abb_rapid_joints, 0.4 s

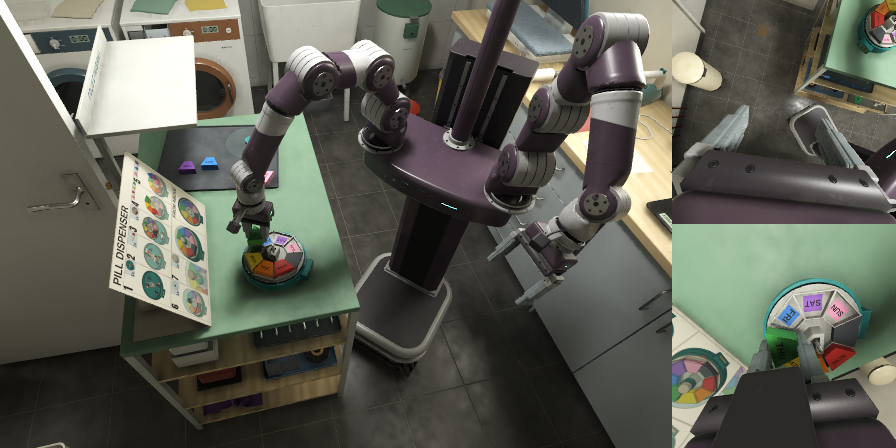R joints 22 28 38 80 0 33 138, 445 -347 103, 1 -1 -100, -35 94 -1, 37. L joints 32 2 -2 135 37 43 81, 351 259 308, 33 -28 -90, -64 -77 1, 94. Torso joints 796. Base. Camera 912 165 1009, -54 -30 -79, -54 84 4
T_ROB_R: MoveAbsJ [22.3,28.0,37.8,80.5,-0.5,33.3,137.7], vmax, fine, tool0;
T_ROB_R: g_MoveTo 37.1;
T_ROB_L: MoveAbsJ [31.9,1.6,-2.0,135.5,37.4,43.1,81.3], vmax, fine, tool0;
T_ROB_L: g_MoveTo 94.0;
Set_torso [795.8];
Set_base [0.0,0.0,0.0];

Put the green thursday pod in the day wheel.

T_ROB_R: MoveAbsJ [21.5,31.2,36.6,77.2,-0.2,34.1,141.7], vmax, fine, tool0;
T_ROB_R: g_MoveTo 27.1;
T_ROB_L: MoveAbsJ [31.9,1.6,-2.0,135.5,37.4,43.2,81.3], vmax, fine, tool0;
Set_base [-0.1,0.0,0.0];
